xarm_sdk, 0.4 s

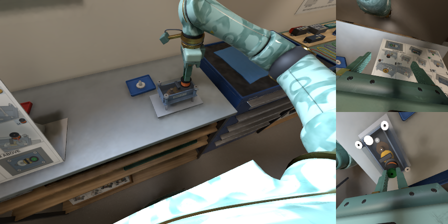R 514 -236 957, 0 0 -100, 96 -29 0, 23. L 402 337 1105, 0 -1 -100, 1 100 -1, 110. Base. Head -21 55. Camera 168 -25 1280, 53 -21 -82, -36 -93 0
right.set_servo_cartesian([513.9, -236.2, 957.4, -180.0, 0.0, 73.1])
right.set_gripper_position(179)
left.set_servo_cartesian([402.4, 337.2, 1105.3, -179.5, 0.0, 179.5])
left.set_gripper_position(850)
base.move(0.0, 0.0, 0.0)
head.move(-21.0, 55.2)

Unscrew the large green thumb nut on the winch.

right.set_servo_cartesian([513.4, -236.8, 956.7, -180.0, -0.3, 62.0])
right.set_gripper_position(264)
left.set_servo_cartesian([402.1, 336.8, 1105.6, -179.5, 0.0, 179.5])
base.move(0.2, 0.2, 0.0)
